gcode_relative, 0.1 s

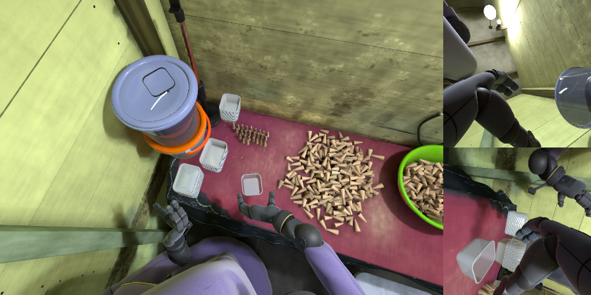R 289 -347 108, 76 -29 -58, 34 94 -1, 83, tips 17 -12 104, 26 92 107, 7 92 107. L 370 -101 239, 86 9 51, 39 53 -75, 83, tips 17 11 104, 26 -92 106, 7 -92 106. Camera 222 -247 856, 34 -10 -94, -47 -88 -7

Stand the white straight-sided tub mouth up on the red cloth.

T1 G91 G1 X-2.0 Y0.9 Z3.6
